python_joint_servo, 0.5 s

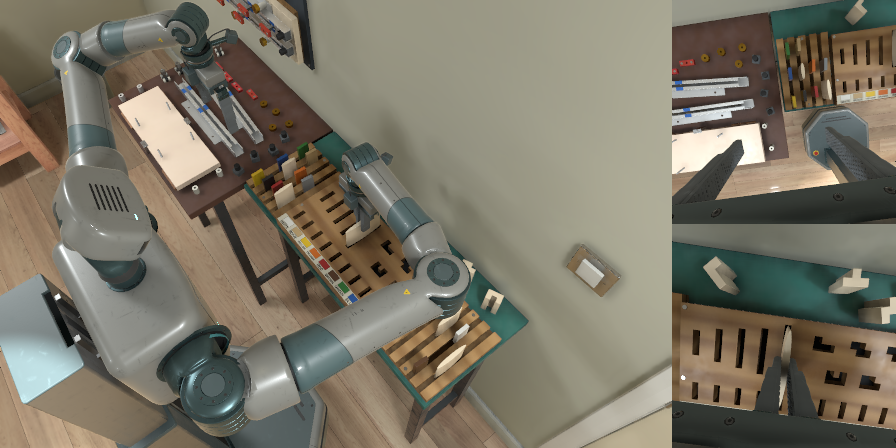R joints 86 13 -91 96 -94 88 -97, 574 27 59, 0 1 -100, -1 -100 -1, 10. L joints 112 75 -84 125 -69 109 -127, 418 413 272, 0 0 -100, 0 -100 0, 128. Torso joints 722. Base. Camera 144 -550 1200, 28 46 -84, 80 -60 -6
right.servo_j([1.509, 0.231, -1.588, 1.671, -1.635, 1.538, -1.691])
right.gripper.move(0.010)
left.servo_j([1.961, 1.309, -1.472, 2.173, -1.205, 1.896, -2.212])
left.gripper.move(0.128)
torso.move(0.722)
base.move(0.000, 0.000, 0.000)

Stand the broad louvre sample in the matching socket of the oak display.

right.servo_j([1.490, 0.230, -1.601, 1.667, -1.656, 1.523, -1.692])
right.gripper.move(0.000)
